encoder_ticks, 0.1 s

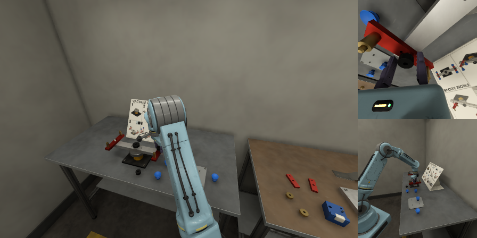R joints 13 34 -5 92 -14 64 52, 580 -156 124, -1 0 -100, 100 2 -1, 44. Torso joints 500. Base. Camera 11 129 663, 68 -54 -50, -62 -79 0
2198,2438,1988,3092,1893,2777,2636,44,500,0,0,2048

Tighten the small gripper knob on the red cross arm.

2241,2429,2070,3109,1836,2766,2365,44,500,0,0,2048
